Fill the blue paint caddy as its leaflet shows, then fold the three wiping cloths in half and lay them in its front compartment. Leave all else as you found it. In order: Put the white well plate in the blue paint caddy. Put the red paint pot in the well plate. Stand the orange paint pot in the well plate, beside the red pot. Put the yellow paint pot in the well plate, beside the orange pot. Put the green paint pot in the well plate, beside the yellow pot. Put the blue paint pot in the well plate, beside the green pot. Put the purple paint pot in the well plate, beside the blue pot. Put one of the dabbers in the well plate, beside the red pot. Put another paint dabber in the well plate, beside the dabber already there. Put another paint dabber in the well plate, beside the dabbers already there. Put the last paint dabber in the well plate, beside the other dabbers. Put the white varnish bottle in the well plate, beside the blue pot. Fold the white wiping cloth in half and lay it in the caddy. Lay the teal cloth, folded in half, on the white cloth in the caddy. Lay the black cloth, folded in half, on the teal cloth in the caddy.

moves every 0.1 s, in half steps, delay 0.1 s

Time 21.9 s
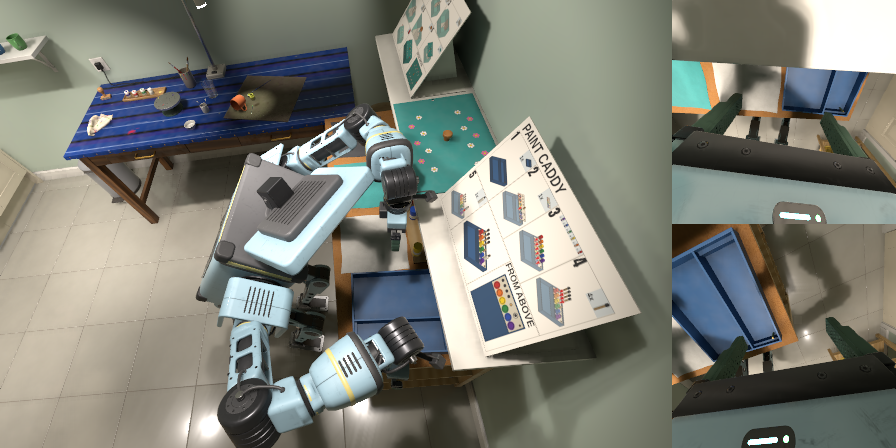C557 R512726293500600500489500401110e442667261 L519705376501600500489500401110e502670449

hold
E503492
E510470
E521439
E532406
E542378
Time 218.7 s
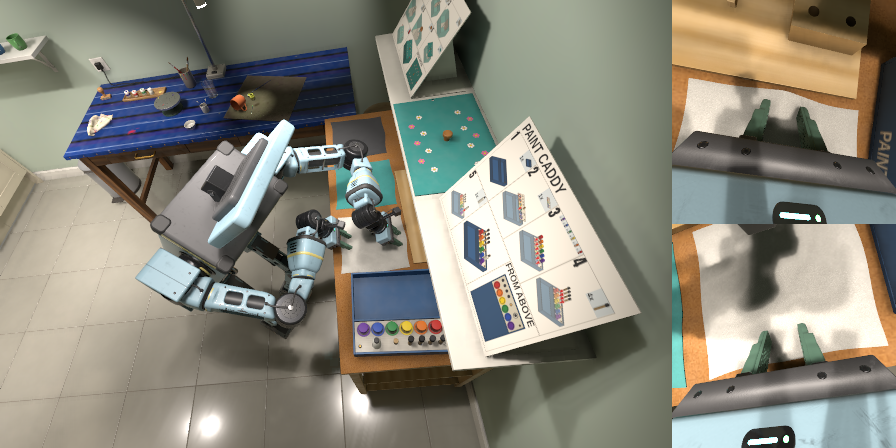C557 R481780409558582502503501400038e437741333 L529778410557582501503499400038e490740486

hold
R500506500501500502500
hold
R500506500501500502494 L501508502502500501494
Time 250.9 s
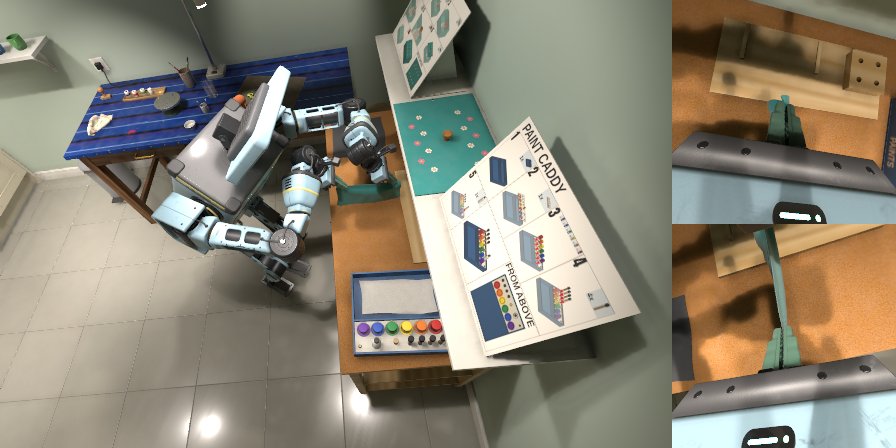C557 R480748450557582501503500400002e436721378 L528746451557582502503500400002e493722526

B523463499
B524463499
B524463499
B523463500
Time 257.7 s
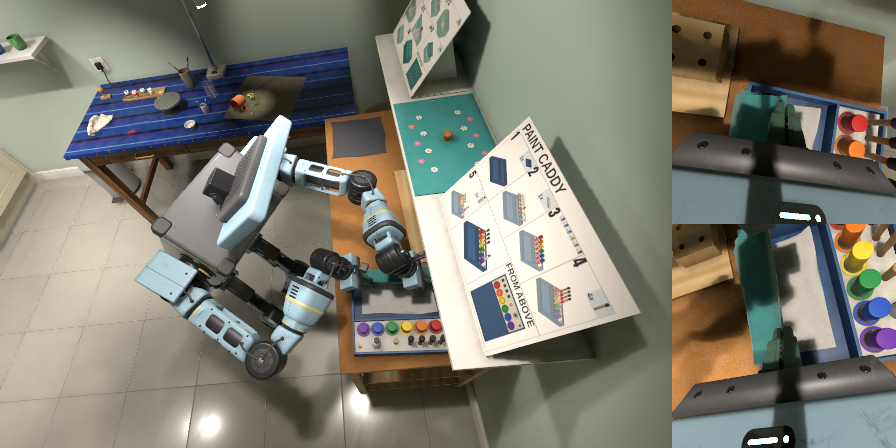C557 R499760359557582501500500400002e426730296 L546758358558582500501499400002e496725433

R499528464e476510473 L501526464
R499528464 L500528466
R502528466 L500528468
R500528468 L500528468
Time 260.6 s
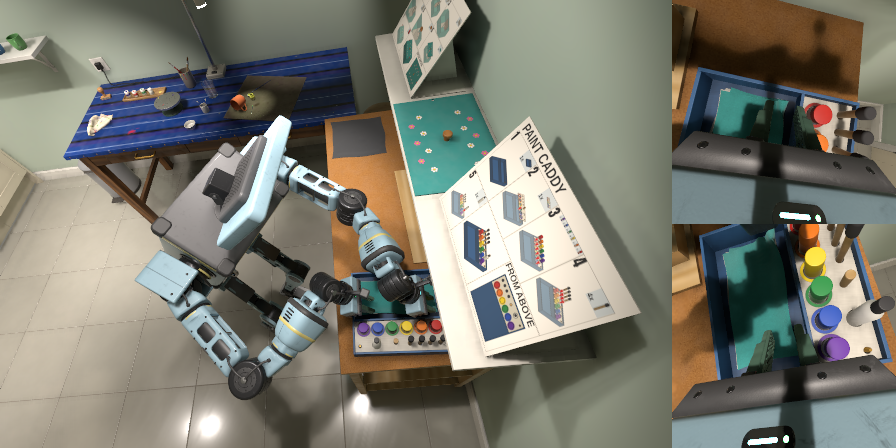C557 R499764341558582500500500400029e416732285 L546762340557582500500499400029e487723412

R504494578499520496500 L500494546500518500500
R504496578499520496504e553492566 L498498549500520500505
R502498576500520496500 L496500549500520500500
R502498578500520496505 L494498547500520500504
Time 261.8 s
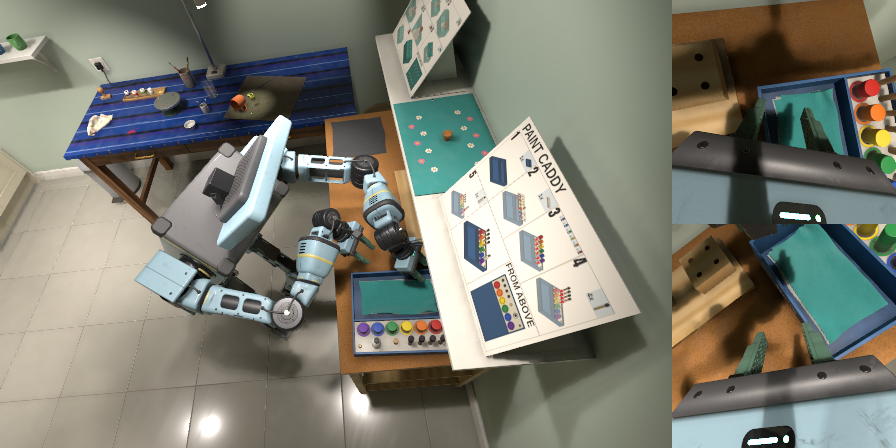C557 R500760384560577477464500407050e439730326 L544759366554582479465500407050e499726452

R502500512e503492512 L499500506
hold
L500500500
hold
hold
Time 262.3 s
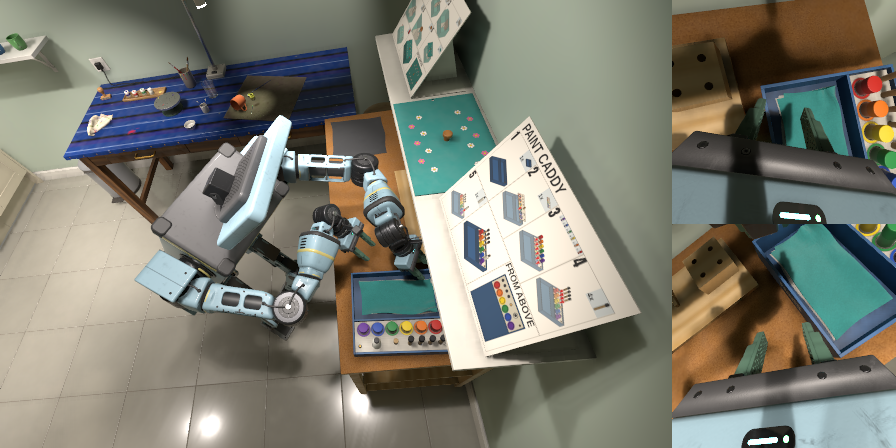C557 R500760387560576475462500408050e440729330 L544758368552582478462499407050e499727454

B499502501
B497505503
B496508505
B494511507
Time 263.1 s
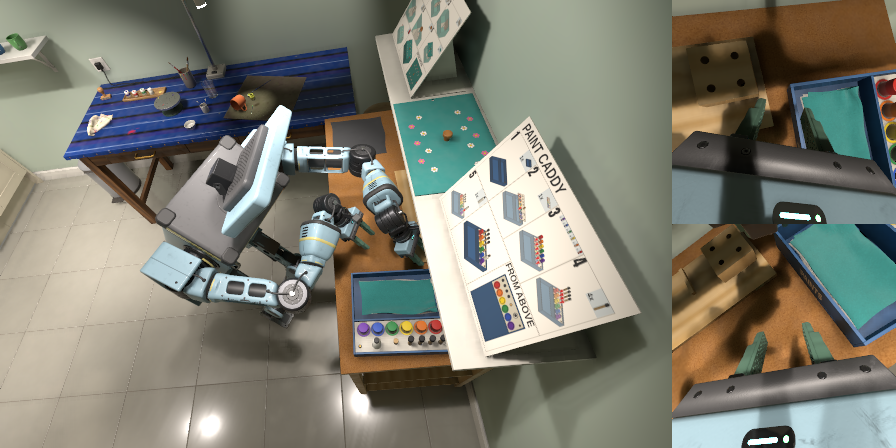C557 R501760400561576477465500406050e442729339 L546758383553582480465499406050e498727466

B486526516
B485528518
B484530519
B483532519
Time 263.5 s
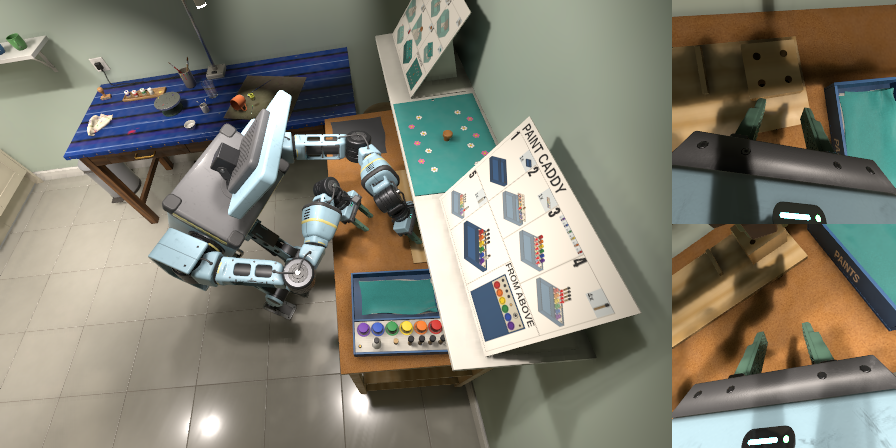C557 R501760420562576480470500405050e445729355 L546758404554582482470499405050e495727484

B481534521
B480536522
B480537523
B479538523
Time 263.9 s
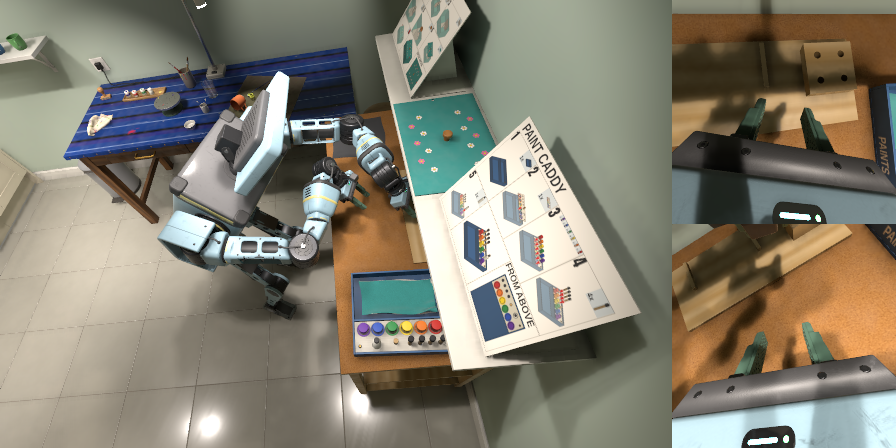C557 R499760445563576484476500403050e448729377 L545758433555582486476499403050e489727508

B479539524
B479539524
B478539524
B478539524
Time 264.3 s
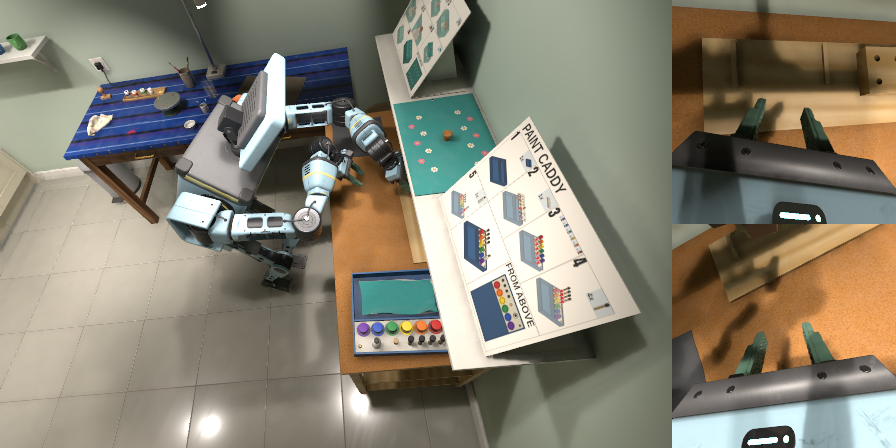C557 R496760470564576488482500402050e449729401 L543758460556582489482499402050e481727535

B479539524
B479539524
B480538523
B480536522
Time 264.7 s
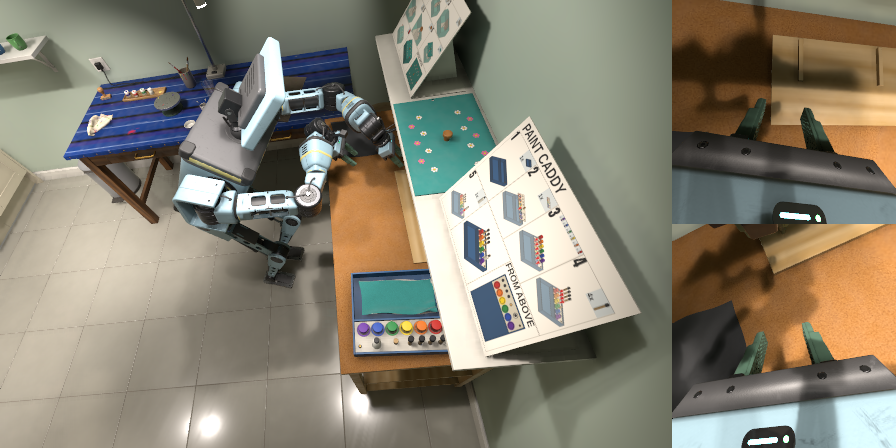C557 R491760498564576493489500401050e449729426 L538758492556582493489499401050e471727562

B481534521
B482533520
B483531519
B485529518
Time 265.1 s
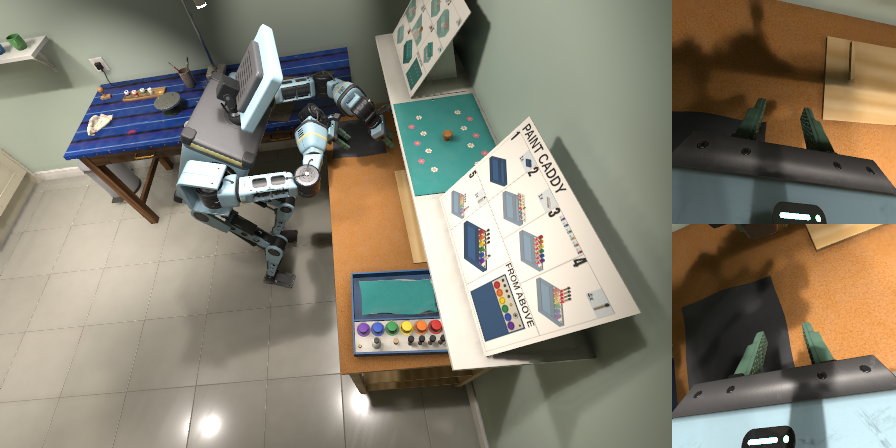C557 R484760522565576497495500400050e447729448 L532758519557582497496499400050e460727585

B486526517
B487524515
B488521513
B490518511
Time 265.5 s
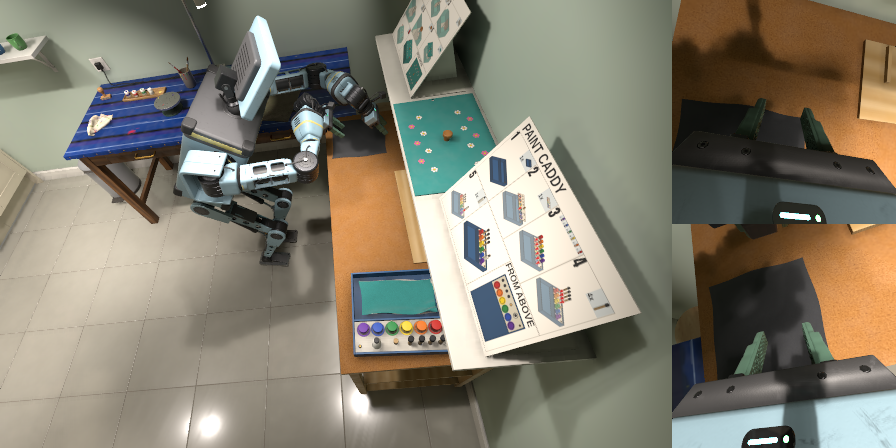C557 R477760543565576500501500400050e444729465 L525758543557582500501499400050e451727603

B492515509
B494512507
B496509505
B497506504
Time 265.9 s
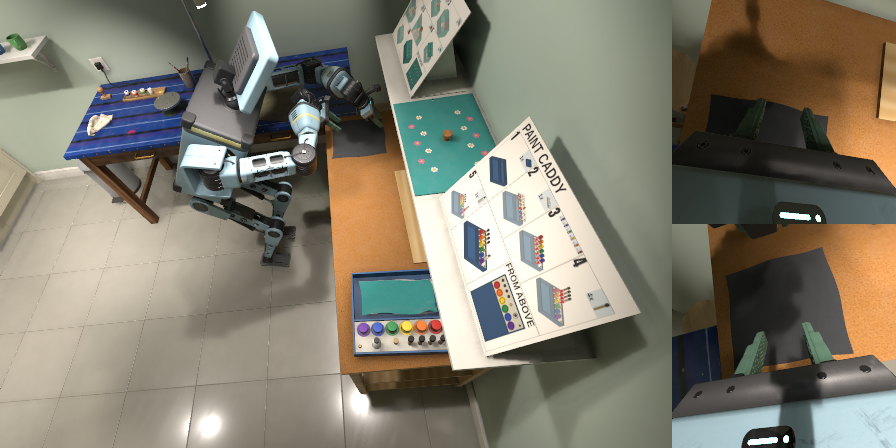C557 R473760553565576502503500400050e443729475 L522758553557582502504499400050e445727613

hold
hold
hold
hold
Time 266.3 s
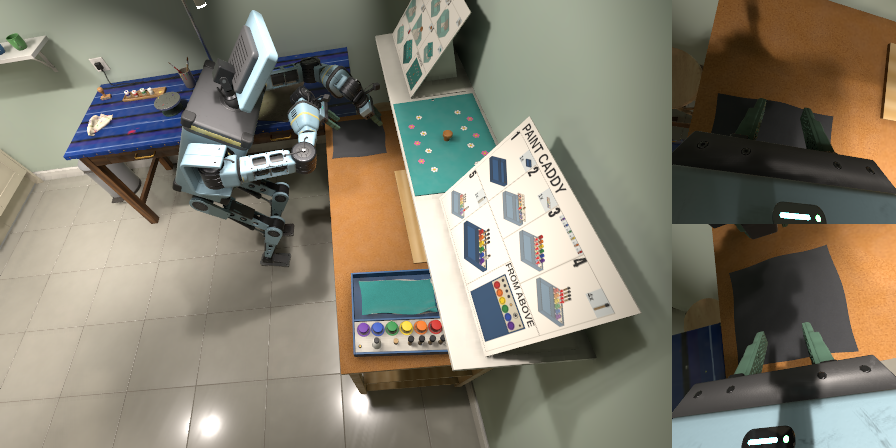C557 R473760554565576502504500400050e442729477 L521758555557582502504499400050e444727615

hold
hold
hold
R500508500 L500508500
R500518500 L500518500
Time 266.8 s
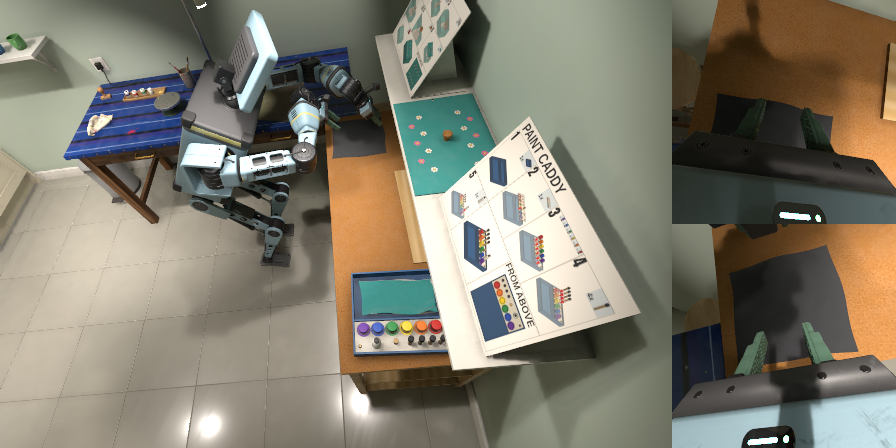C557 R473760554565576502504500400050e442729477 L521758555557582502504499400050e444727615

R498528499 L500528500
R498534499 L500534500
R496544499 L497544501
R496552499 L497552501
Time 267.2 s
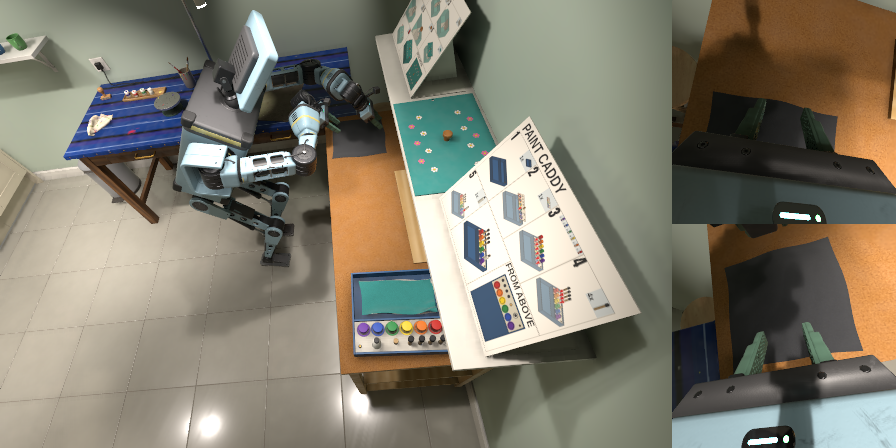C557 R472765554565576502504500400050e442732477 L521764555557582502504499400050e444729615

R496550499 L498548499
R498540499e497516497 L498540499501500498500
R498530499e499508497 L498530499
R500522500 L499522502
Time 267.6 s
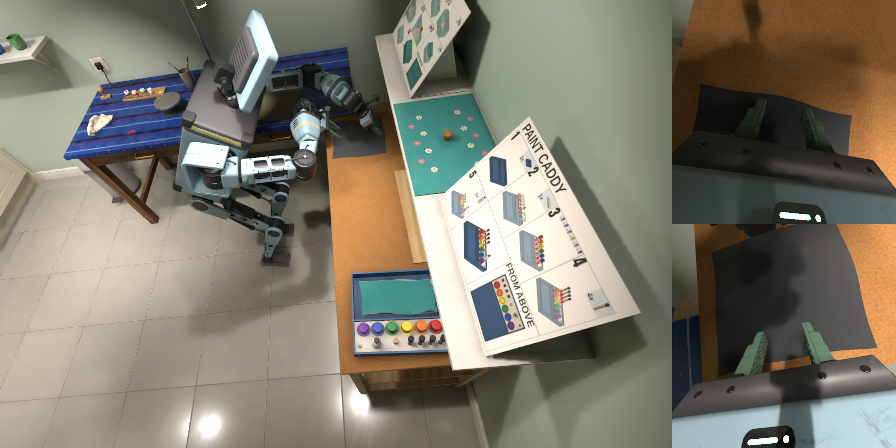C557 R472775554565576502504500400050e441737476 L521773555557582502504499400050e443734615

R500512500 L500510500
L500504500
hold
hold
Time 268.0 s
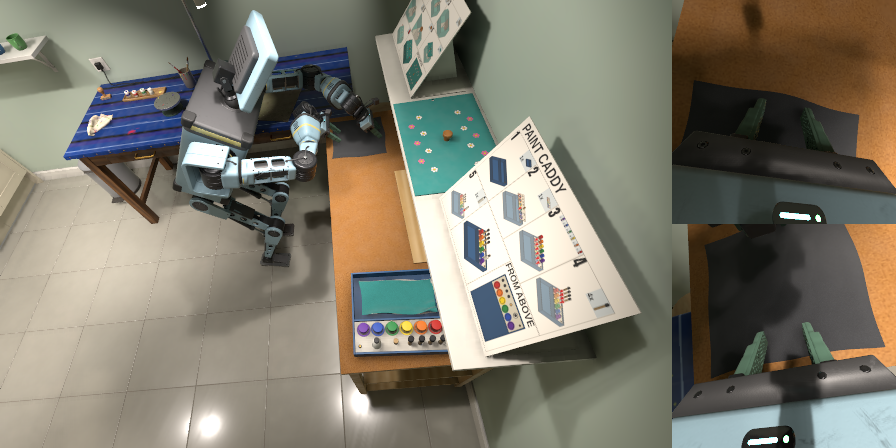C557 R472778554565576502504500400050e440738476 L521777555558582502504500400050e442736615

R499502502 L500504500
R500508500 L500510500
R500512500 L500512500
R500510500 L500510500
R500508500 L500508500
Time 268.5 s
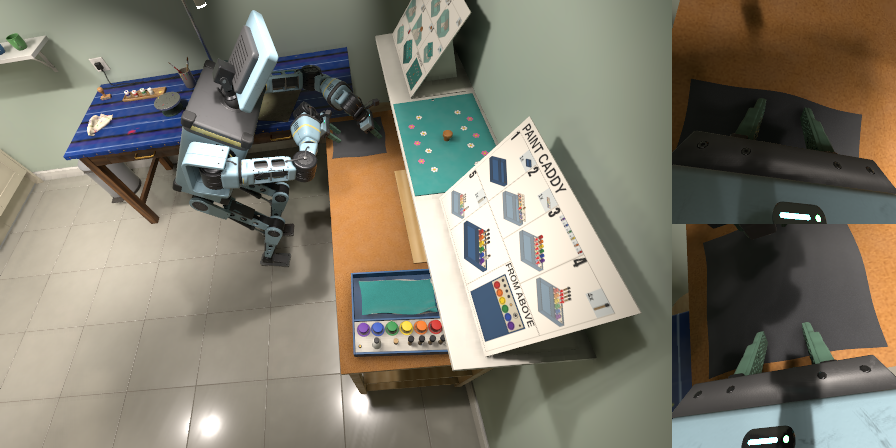C557 R472780554565576503504500400050e440739476 L521778555557582502504500400050e442737615

R500508500 L500510500
hold
hold
L500508500
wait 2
R500506500
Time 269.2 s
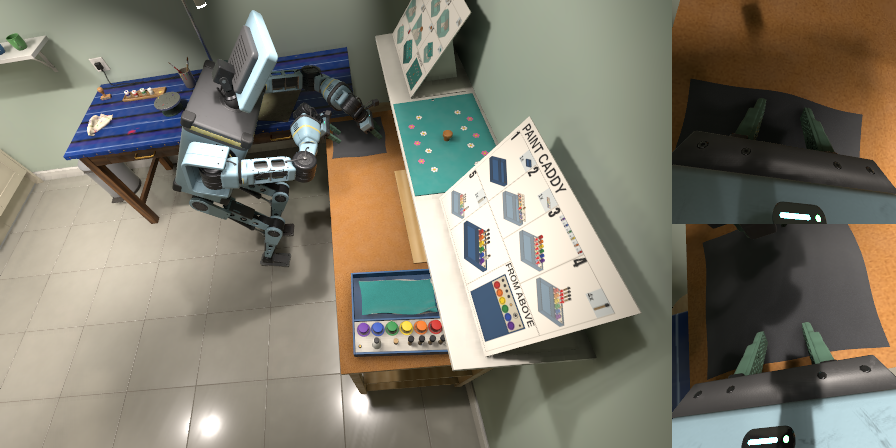C557 R472780554565576503504500400050e440740476 L521778555558581502504500400050e442737615

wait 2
R500506500501500503493 L500508500499502502493
hold
R500506500499500502490 L500508500501500503494
R499508502499500502494
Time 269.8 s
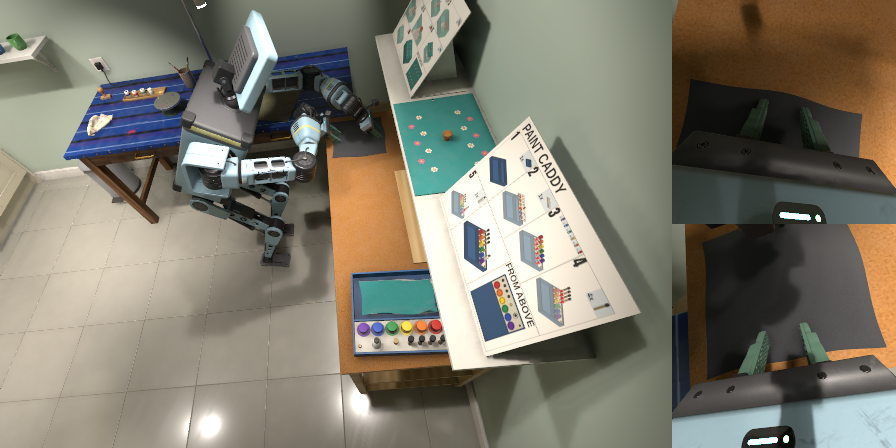C557 R472780554565576503504500400040e440740476 L521778555558582502504500400038e442737615

hold
R499506502
R499506502499500502494 L500510500500500500494
hold
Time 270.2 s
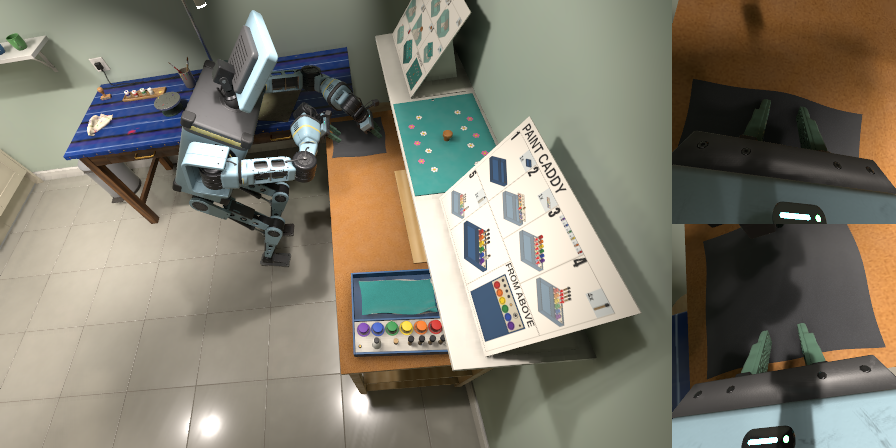C557 R472780554565576502504500400033e440740476 L521778555558582502504500400033e442737615

hold
hold
R500508500501500503494 L501508503501500503494
hold
hold
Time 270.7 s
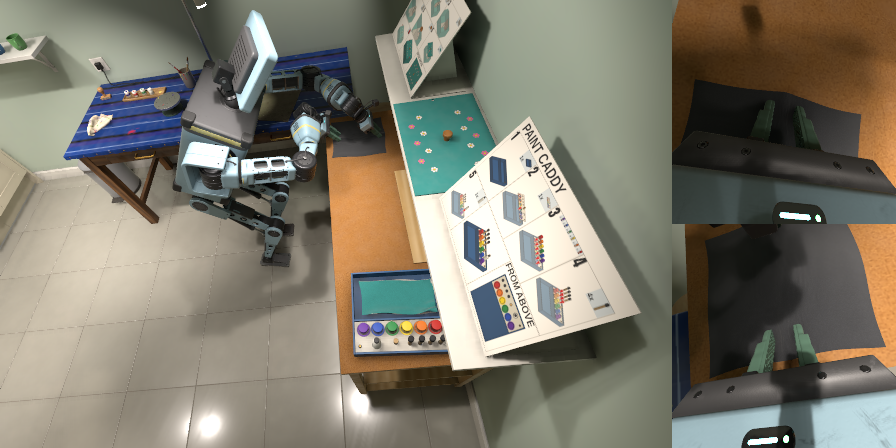C557 R472780554565576502503500400027e440740476 L521778555558581502504500400027e442737615

R500506500
R500506500499500502494 L501510503499500502493
hold
R500508500
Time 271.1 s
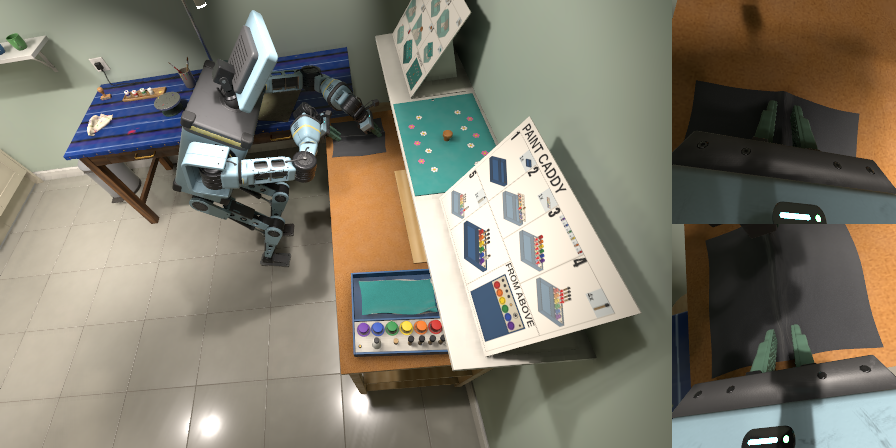C557 R472780554565576502503500400022e440740476 L521778555558582502503500400021e442737615

L499508502
R500506500499498502493 L499508502502500501495
hold
R500508500 L501510503
hold
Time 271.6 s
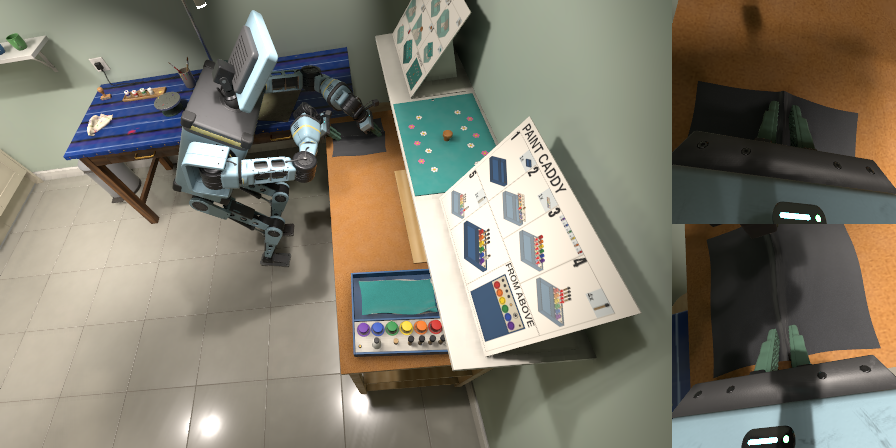C557 R472780554565576503504500400015e440740476 L521778555558581502503500400016e442737615

R500506500499500502495 L501508503499498502493
hold
R500508500
L500510500
R500506500500500500496 L500510500501500503497
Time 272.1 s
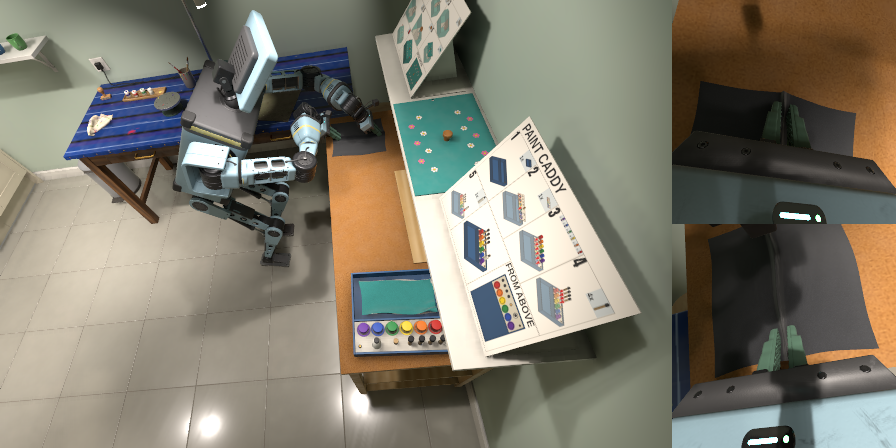C557 R472780554565576503504500400011e440740476 L521778555558582502504500400010e442737615

hold
R500508500 L499508502499500502503
hold
R500508500499500502495 L501510503500500500495
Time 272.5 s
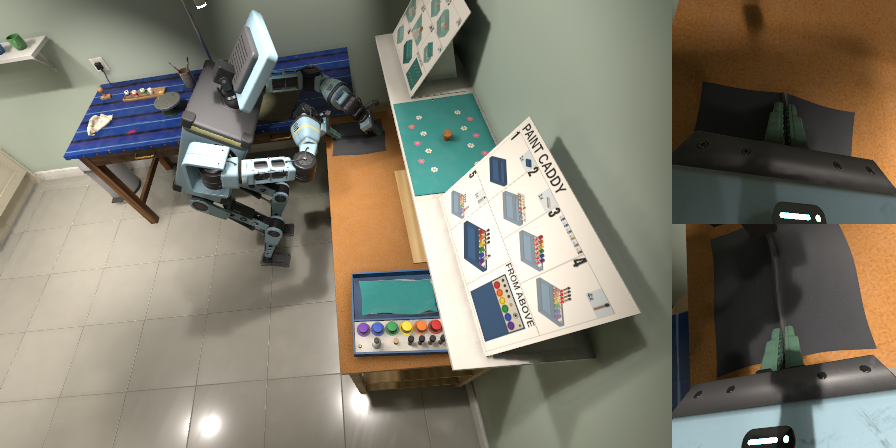C557 R472780554565576503504500400005e440740476 L521778555558582502504500400005e442737615

hold
R500506500
L500508500501500503500
R500508500
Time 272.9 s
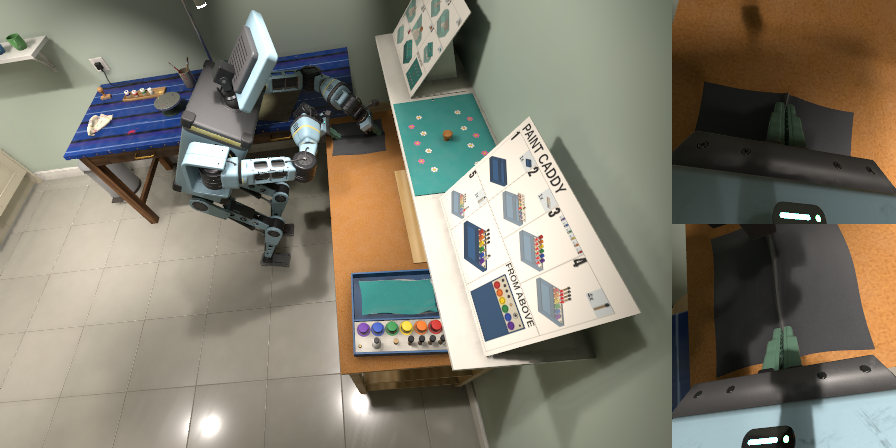C557 R472780554565576503504500400002e440740476 L521778555558581502504500400002e442737615

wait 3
R500502500 L499504502
R500494500 L499496502
R500484500 L500486500
R500474500 L502474501
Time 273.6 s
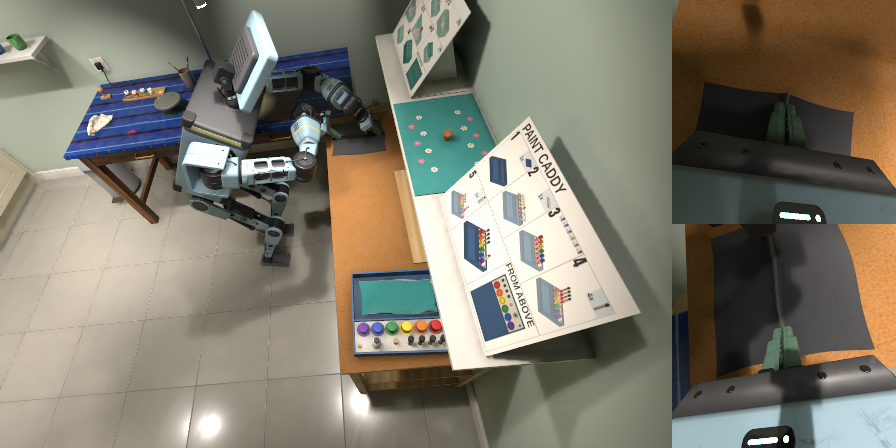C557 R472780554565576503504500400002e440740476 L521778555557582502504500400002e442737615

R498466499 L500464500
R500458500 L500458500
R500450500 L500452500
R497446501e506466506 L500446500
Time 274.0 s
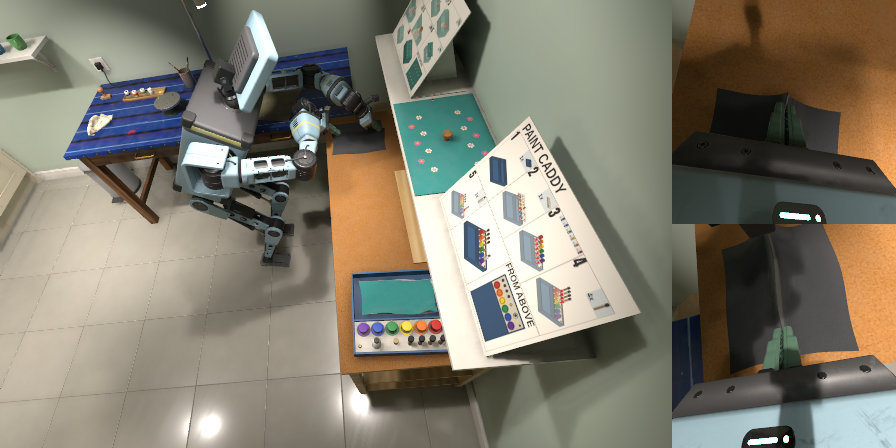C557 R472773554565576503504500400002e441737476 L521771555557582502504500400002e443734615

R498444499 L500444500
R498444499 L502442501
R496446499e505458504 L499446502e506468500
R494446500499498502500e508442502 L493448508500498500500
